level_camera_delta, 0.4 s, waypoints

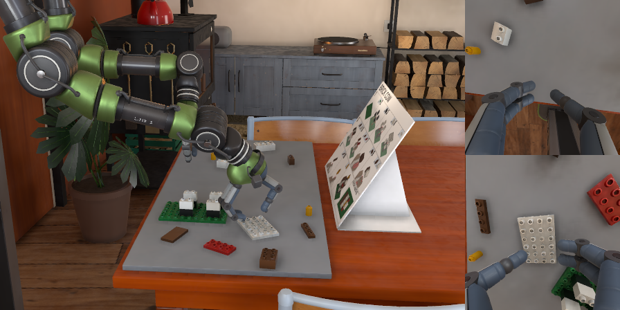R 46 562 1213, 12 99 4, -93 13 -34, 41, tips 0 -30 130, 12 29 131, -12 29 131. L -120 528 1546, 1 100 6, -7 6 -100, 23, tips 0 21 146, 12 -20 147, -12 -20 147. Base. Camera 610, 0 33 95, 100 0 0

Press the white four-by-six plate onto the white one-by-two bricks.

R500500500500500500501t500500500i500501500m500500500 L492513666497497501499t500500500i500500500m500500500 B500500500
